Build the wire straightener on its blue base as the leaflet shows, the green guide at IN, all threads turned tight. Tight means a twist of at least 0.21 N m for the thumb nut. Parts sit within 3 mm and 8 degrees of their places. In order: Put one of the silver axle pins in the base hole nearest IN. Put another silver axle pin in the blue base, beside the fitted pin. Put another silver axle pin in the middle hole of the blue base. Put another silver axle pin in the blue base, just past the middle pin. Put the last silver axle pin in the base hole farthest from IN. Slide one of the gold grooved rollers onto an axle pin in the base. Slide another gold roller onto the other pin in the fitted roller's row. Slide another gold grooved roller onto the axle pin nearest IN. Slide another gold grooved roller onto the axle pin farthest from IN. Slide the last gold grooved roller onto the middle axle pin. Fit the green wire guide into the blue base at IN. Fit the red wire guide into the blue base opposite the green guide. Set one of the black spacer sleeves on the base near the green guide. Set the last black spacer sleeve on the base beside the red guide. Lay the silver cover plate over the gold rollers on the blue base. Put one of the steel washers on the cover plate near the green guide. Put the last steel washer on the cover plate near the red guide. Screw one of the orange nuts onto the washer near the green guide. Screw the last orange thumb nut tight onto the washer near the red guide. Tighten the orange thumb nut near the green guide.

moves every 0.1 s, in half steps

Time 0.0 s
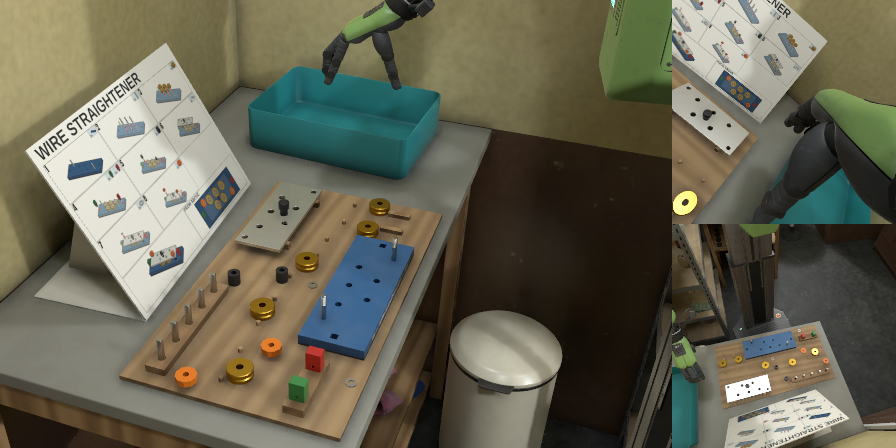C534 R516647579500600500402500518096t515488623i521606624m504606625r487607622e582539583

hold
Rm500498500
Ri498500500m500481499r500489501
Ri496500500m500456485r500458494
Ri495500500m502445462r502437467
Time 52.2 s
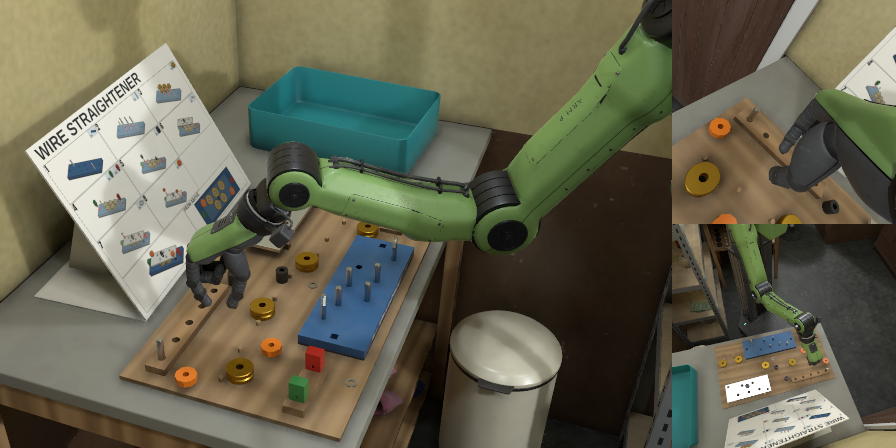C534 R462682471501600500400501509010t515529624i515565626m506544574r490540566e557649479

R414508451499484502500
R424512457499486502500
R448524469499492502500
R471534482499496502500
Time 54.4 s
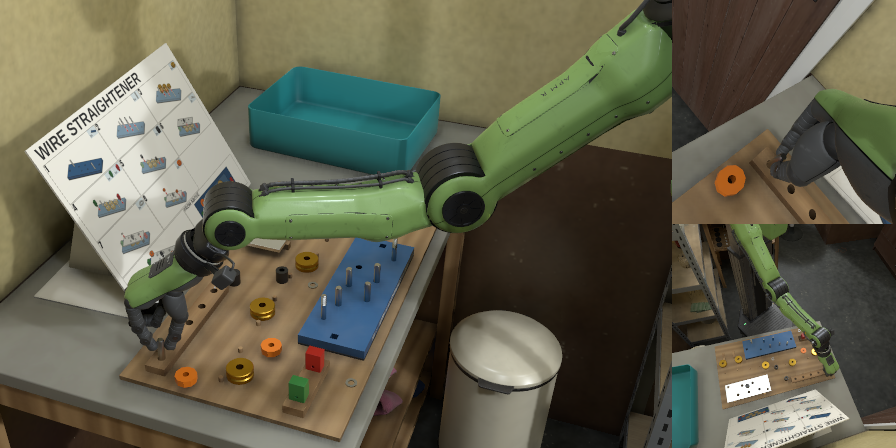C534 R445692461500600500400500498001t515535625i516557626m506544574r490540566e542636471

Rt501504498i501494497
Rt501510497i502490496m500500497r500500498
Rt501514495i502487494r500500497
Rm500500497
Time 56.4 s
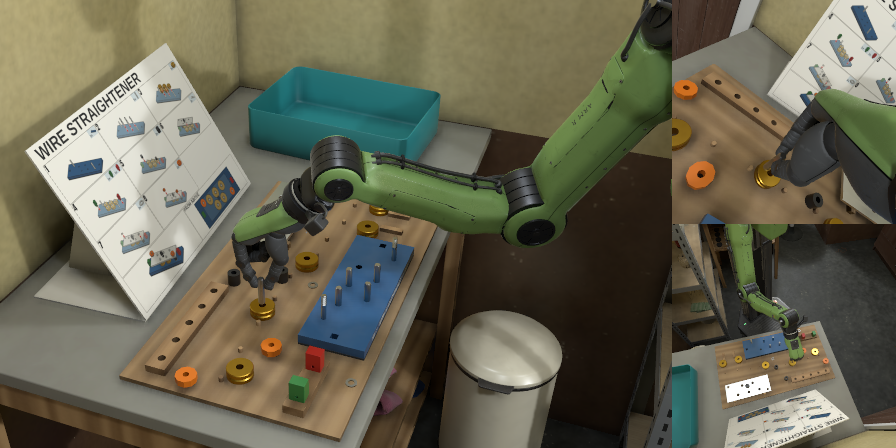C534 R480684487500600500405500530000t515536624i517556625m506544563r490542556e574656493

R584506565500530500500
R586506566501532498500
R583504563501534498500
R579504561501534498500
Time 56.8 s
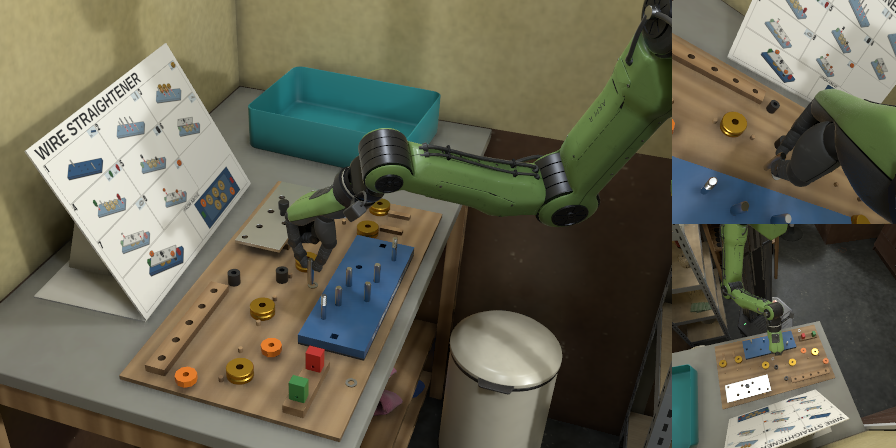C534 R498685500500600500414500551000t515536624i517556625m506544563r490542556e589656508

R574504557500534500500
R566504552500534500500
R555504541501530498500
R541504531501524498500
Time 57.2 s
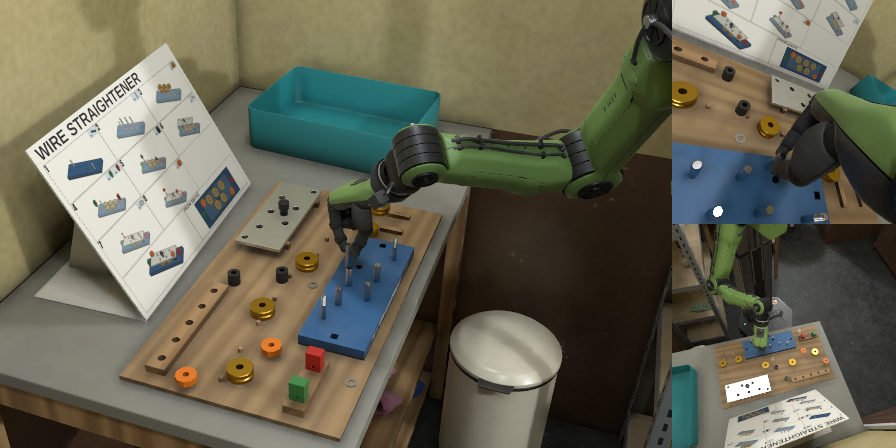C534 R512686511499600500428500569000t515536624i517556625m506544563r490542556e599652519

R525504518
hold
hold
hold
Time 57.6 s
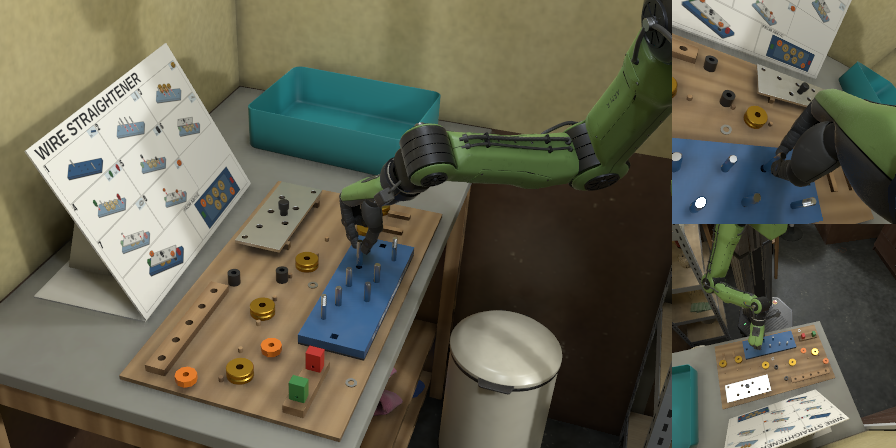C534 R515687513500600500432500573000t515536624i517556625m506544563r490542556e601650521

R498502499
hold
R498504499
R500504500500498500500
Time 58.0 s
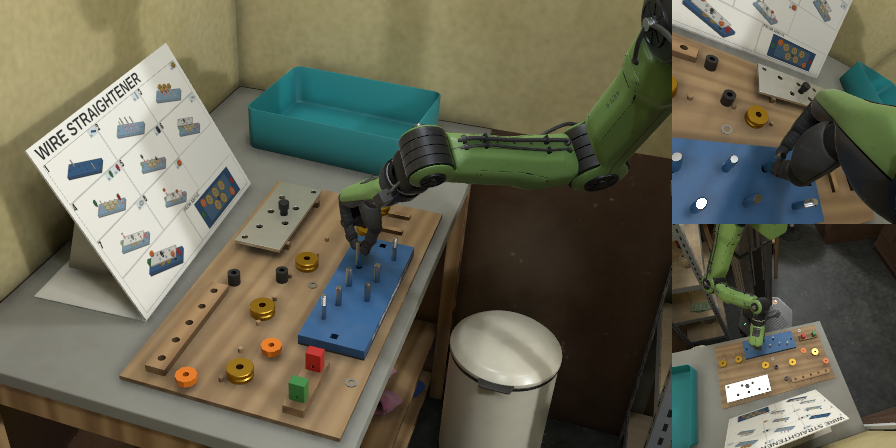C534 R515687513500600500432500573000t515536624i517556625m506544563r490542556e601651521

R501504498
R501502498500498500500
R500502500
R500504500500498500500
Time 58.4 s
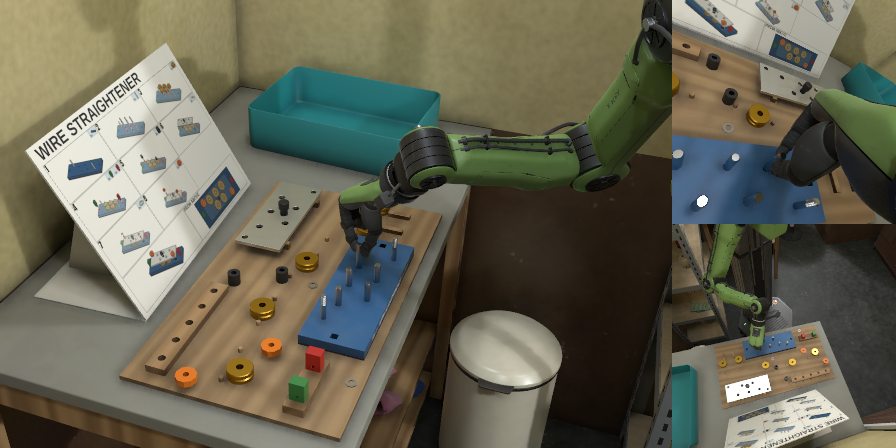C534 R515688513500600500431500572000t515536624i517556625m506544563r490542556e601651521

R500504500
R500504500500498500500t503513496m500501499r500501500
R500504500
R500506500500498500500
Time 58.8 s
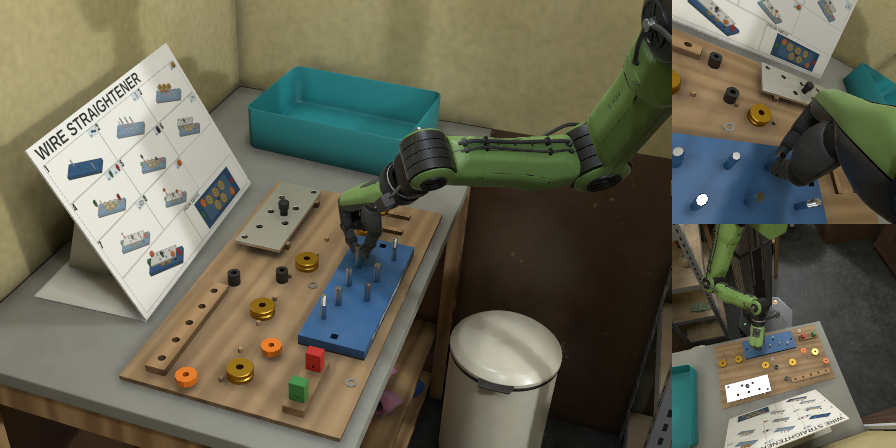C534 R515689513500600500430500571000t516537624i517556625m506545563r490543556e602651521

R500508500500498500500
R500508500500496500500
R500508500
R500508500500496500500
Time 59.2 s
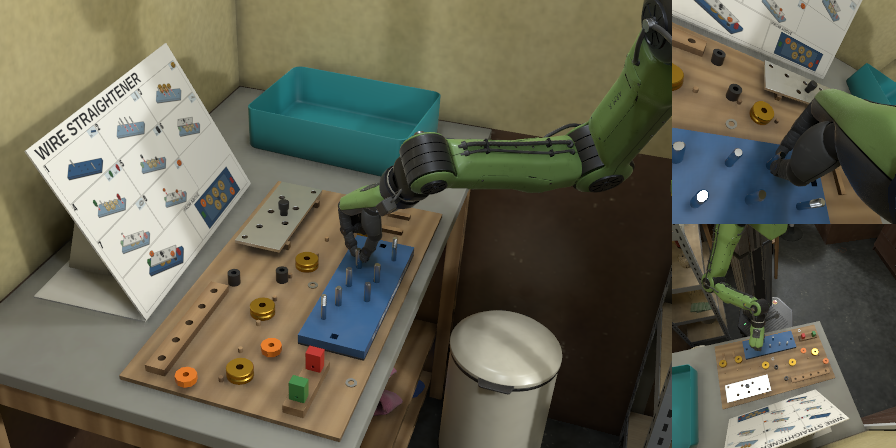C534 R515691513500600500429500570000t516537624i517556625m506545562r490543556e603651521

R500506500
hold
hold
Rt501509497i501490497
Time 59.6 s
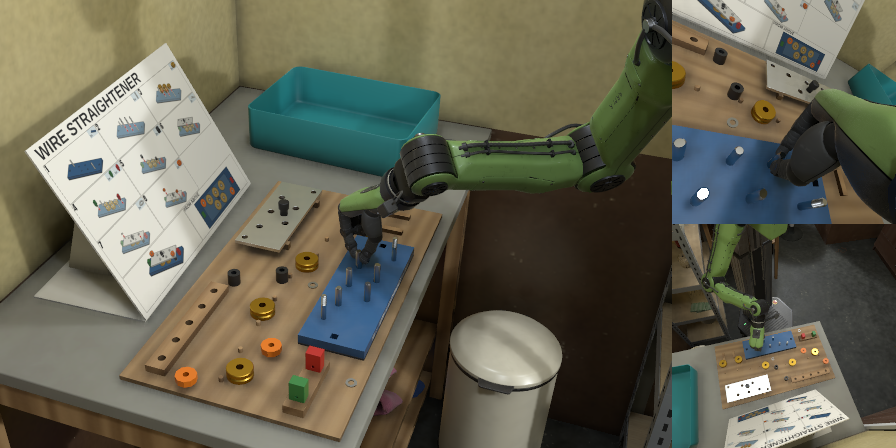C534 R515691513500600500428500569000t516537624i517556625m506545562r490543556e603651521

R500498500t500503499i500497499
R501496498t500499500i500501500
R499490497500502500500t500498500i500502500
R500472500500510500500t500497500i500503500
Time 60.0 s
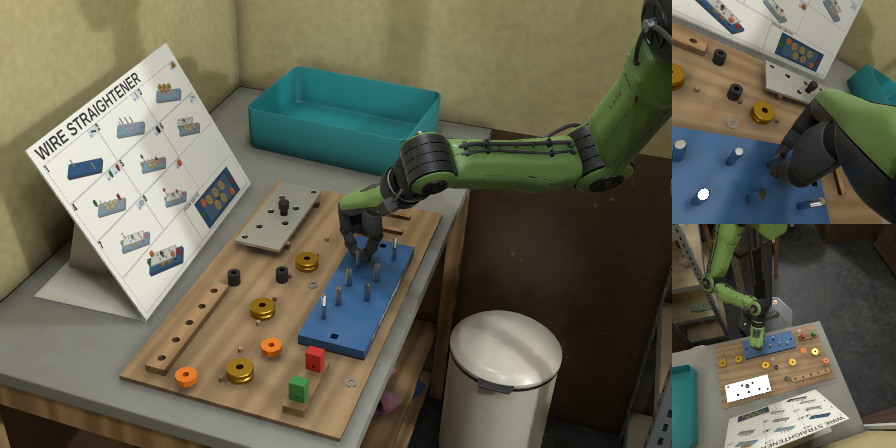C534 R515690513500600500429500570002t516534624i516558626m506545562r490543556e603651521

R500456500500518500500t500496500i500504500
R500466500500514500500t500495500i499506500m500499505r500498504
Rm500499504r500499505
Rt499498500m500499508r500499505
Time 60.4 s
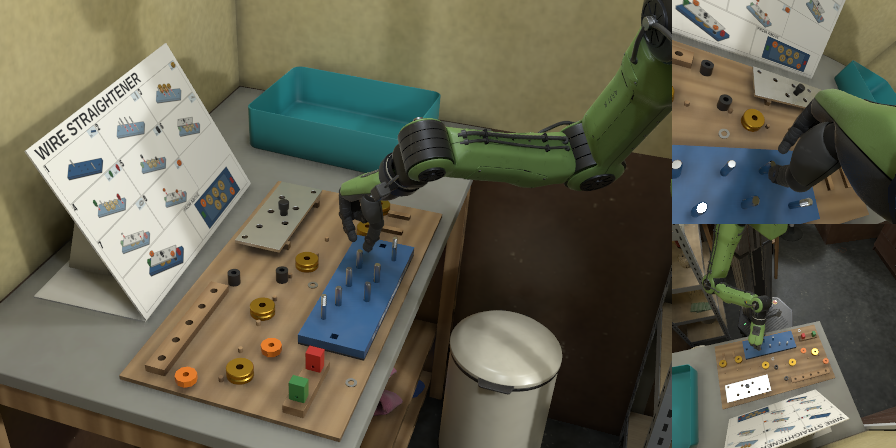C534 R515684513500600500434500575009t516530624i516564626m506544566r490542560e600651521

Rm500500505r500499505
R500500500m500498504r500499504
Rt500496501i500506501m500498505
Rt500483503i500518502m499501522
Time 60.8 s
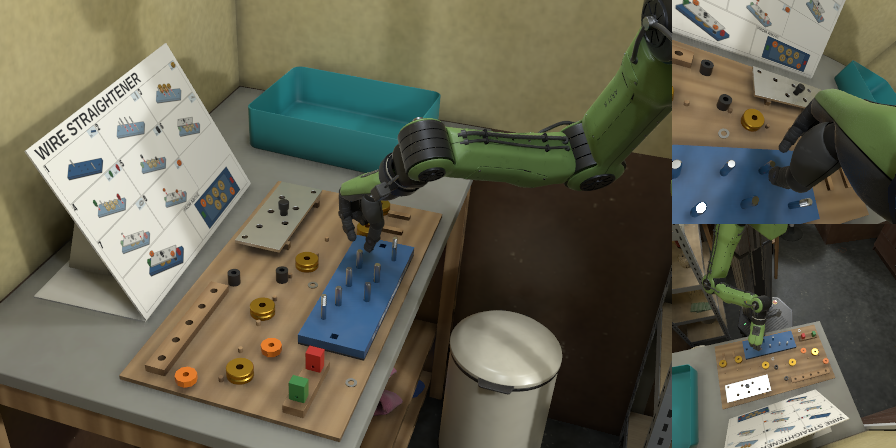C534 R515684513500600500434500575013t515527625i515568627m507542574r490541565e600651521

Rt500469501i502530500m497528546r500500501
Rt500465498i506531498m498550548r500499501
Rt500475496i506521497m500558529r500499501
Ri506512498m502538508
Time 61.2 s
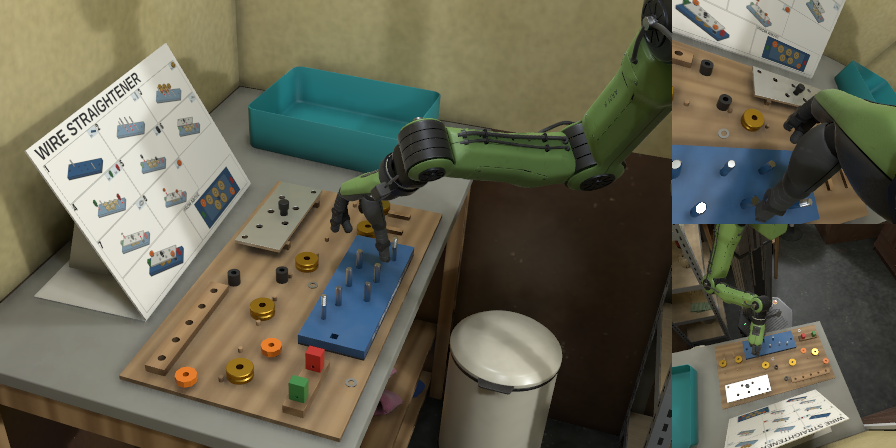C534 R515684513500600500434500575093t515491624i521602625m505595626r490540566e600651521

Rm502519500
Rm501507499
R497500497500498500500t500507501i501496501m501496499
R472500483500486500500t500515501i500488500m500489499
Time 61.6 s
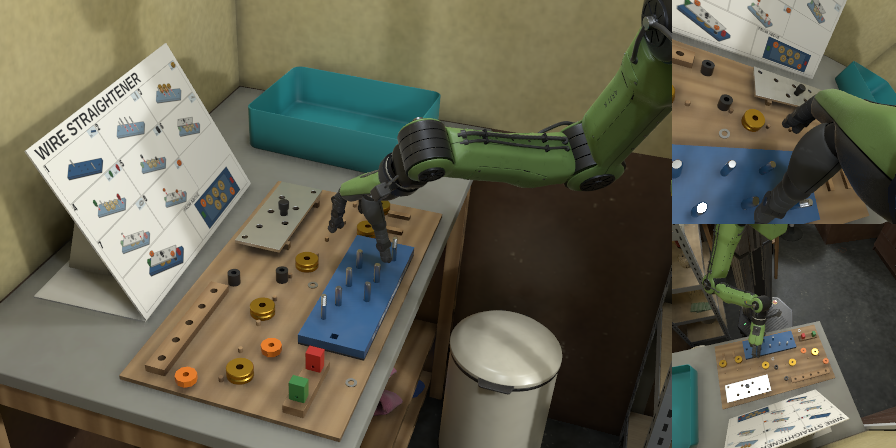C534 R514685513500600500433500574094t515493624i524601626m506602625r490540566e600651521

R447502464500472500500t500515501i500490500m500488500
R426502452500464500500t500511500i500493499m500487500
R419504445500462500500t500512500i500491500m500487501
R414508440500462500500t500513500i500489500m500488500
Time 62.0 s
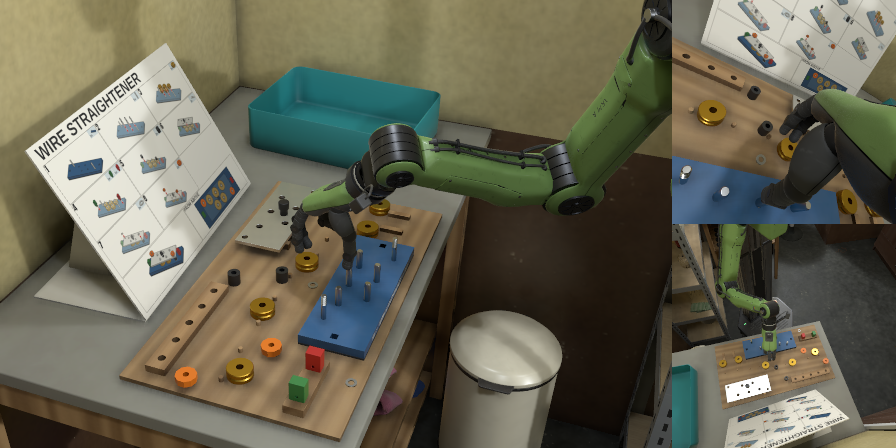C534 R499685503501600500417501555062t515510625i523587626m506585625r490540566e590655511

R412516440499462502500t500505500i500490500m500490500
R417528444499466502500t500503500i500492500m500495500
R425538449499470502500t500502500i500495500m500497500
R441538458499476502500i500499500
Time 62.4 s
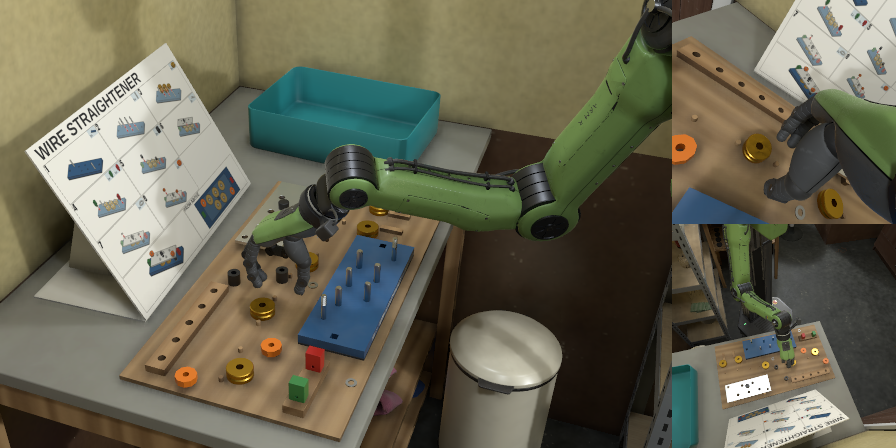C534 R482692492501600500406500534047t515515625i523578626m506578625r490540566e578657497

R456532470499484502500t501508499i500497499m500496499r500500498
R478518485499492502500t500501500i500498500m500499500r500500501
R493506495i500499500r500500501
hold
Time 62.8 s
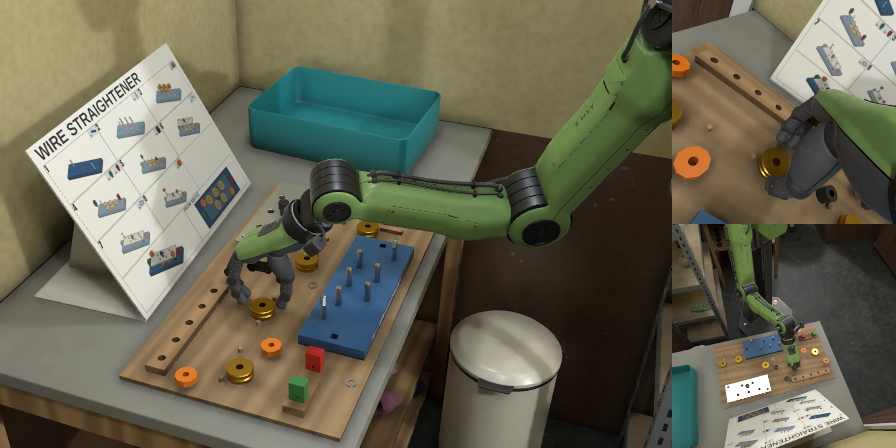C534 R478695489500600500404500529044t515517625i523576626m506576625r490540566e574657493

R500500500500500500500
hold
hold
R500506500
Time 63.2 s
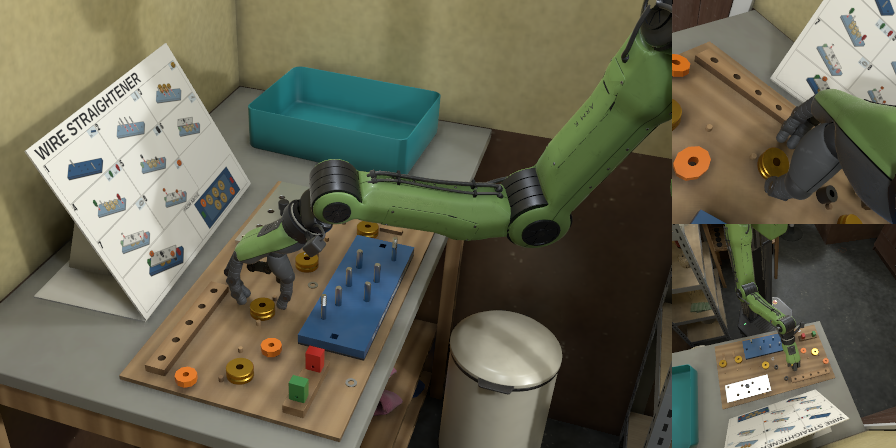C534 R478695489500600500404500529044t515517625i523576626m506577625r490540566e574657493

R502512501
R503514499500498500500
R501514498
R500510500
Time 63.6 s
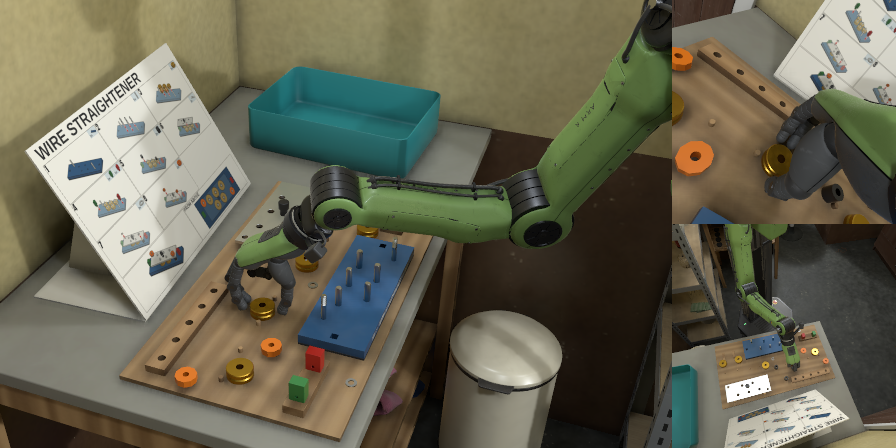C534 R478698489500600500404500528044t515517625i523576626m506577625r490540566e575657492

hold
hold
Rt500504500i500495500m500496500
Rt500505500m500495500
Rt500505500i500495500m500495500
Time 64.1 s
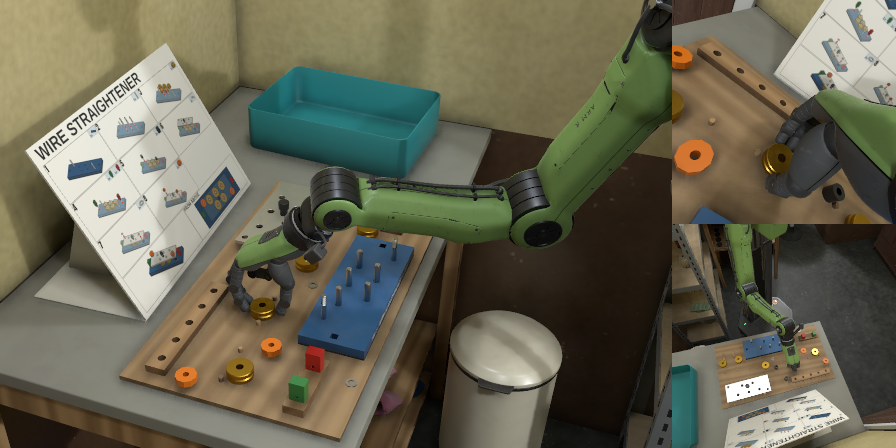C534 R478698489500600500404500528037t515520625i523572626m506573625r490540566e575657493

Rt500505500i500494500m500495500
Rt500505500i500494500m500495500
Rt500501500i500499500m500499500
Rt500506499i500498499m500498499r500500499
Rt501511497i499496498m500496498r500500497
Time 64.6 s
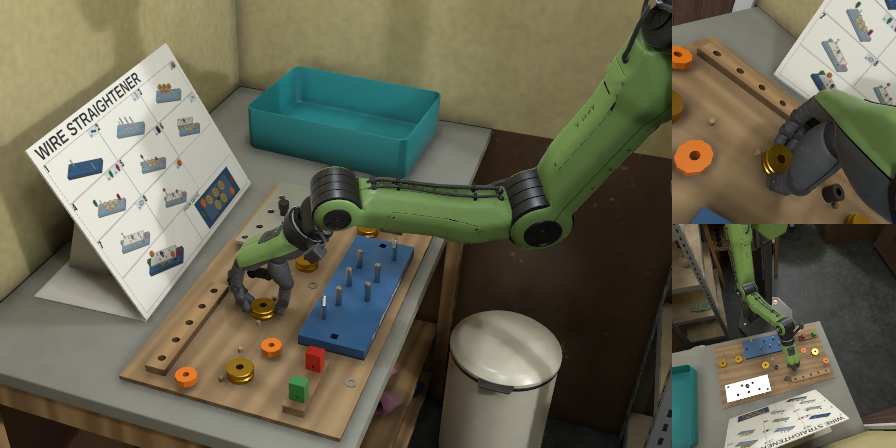C534 R478698489500600500404500528033t515522625i524570626m506570626r490540566e575657493

Rt501514496i499494498m500495498
Rt501513497m500495498r500500497
Rt501513497i499492499m500493498r500500497
Rr500500497
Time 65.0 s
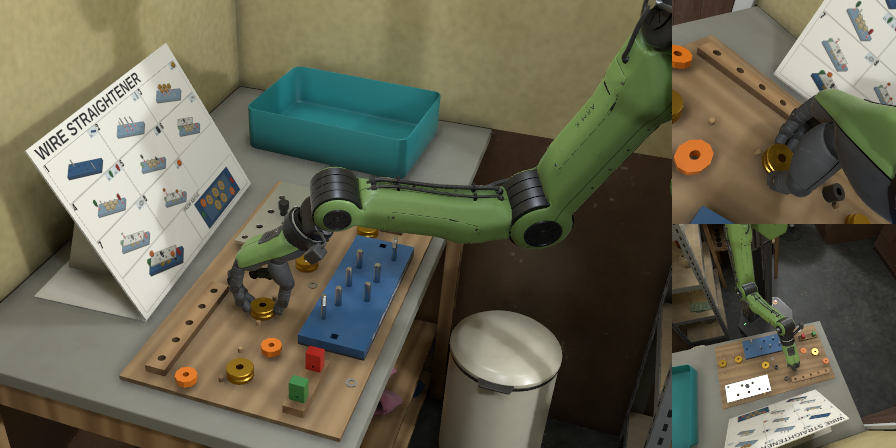C534 R478698489500600500404500528031t515524624i524570625m506570625r490540562e575657493

Rr500500497
hold
Rm500494498r500501497
R501498498
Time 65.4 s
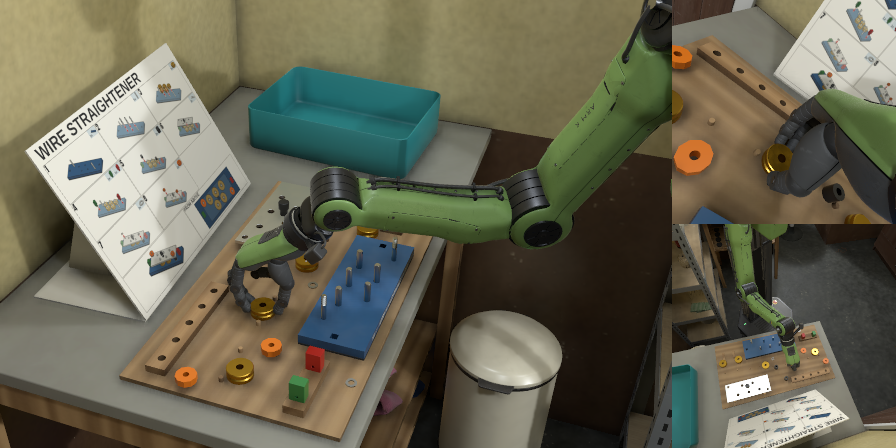C534 R478698489500600500404500528031t515524624i524569626m506570625r490540559e575657493

hold
Rr500501498
hold
hold
R516480502500502500500r500501500
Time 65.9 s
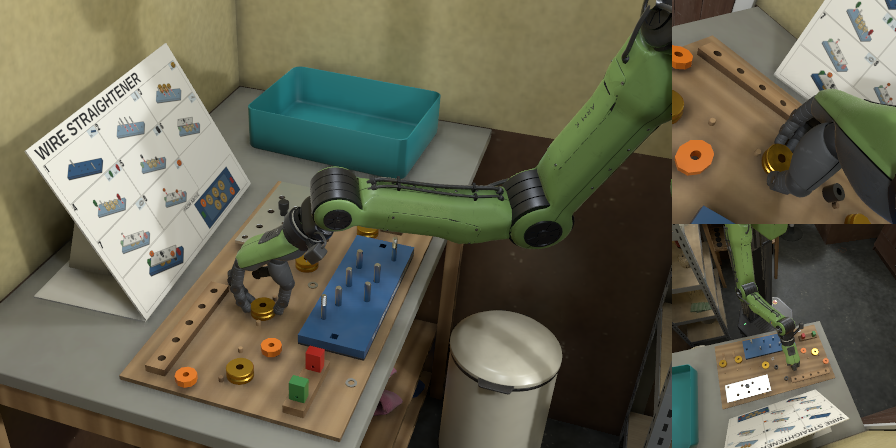C534 R478698489500600500404500528031t515524624i524569626m506570625r490542556e575657492

R535462503500506500500
R561452504500508500500
R580452505500510500500
R593454509500510500500
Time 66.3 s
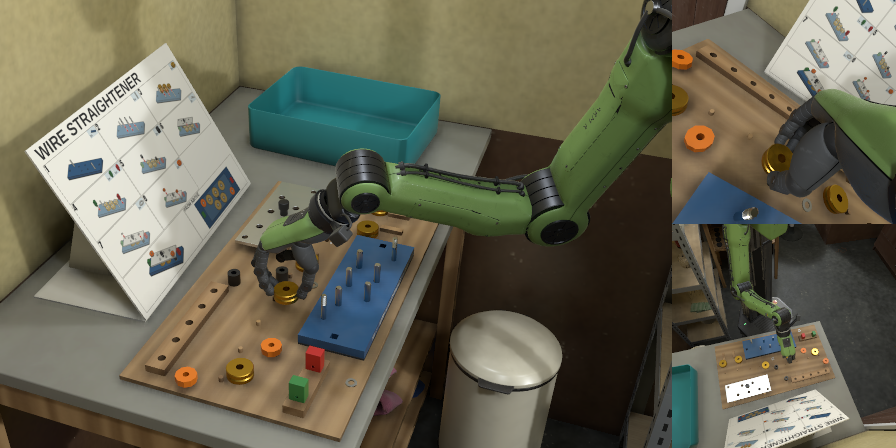C534 R489689490500600500406500533031t515524624i524569626m506570625r490543556e583658497

R598460508500510500500
R598474506501508498500
R592490506501506498500
R578500505
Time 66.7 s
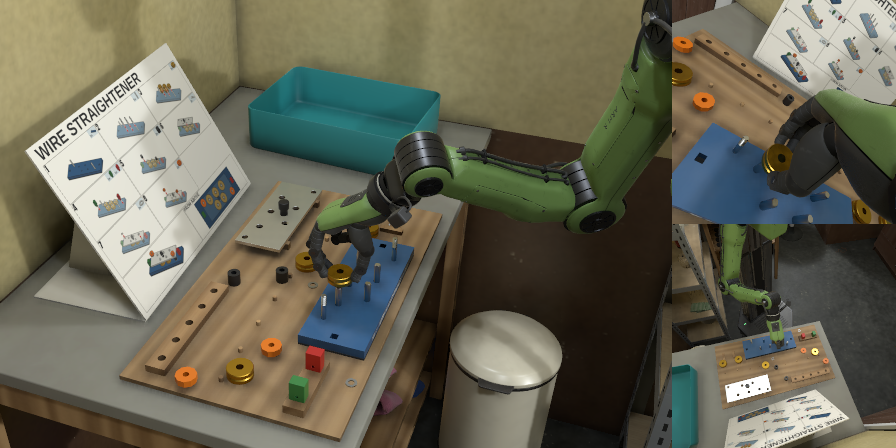C534 R509683491499600500408499539031t515524624i524569626m506570625r490543556e599658506

R559504504
R532502500
R511502498
hold
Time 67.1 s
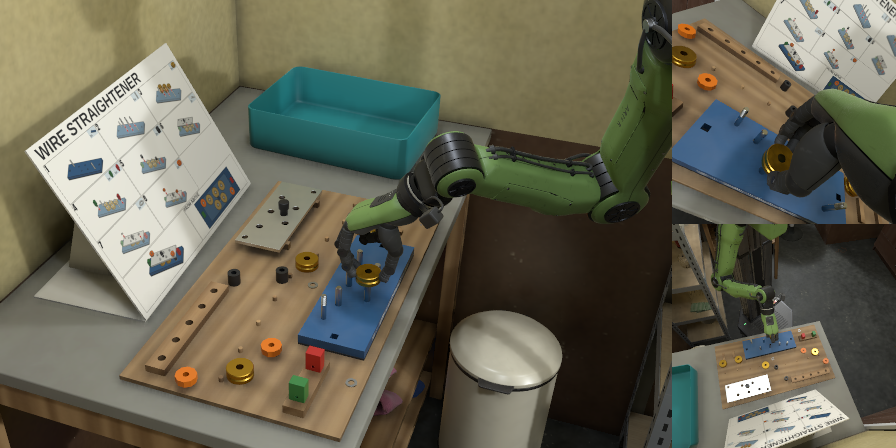C534 R517684492500600500408500539031t515524624i524569626m506570625r490543556e606657510

hold
hold
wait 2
R500502500500500500500
R500504500
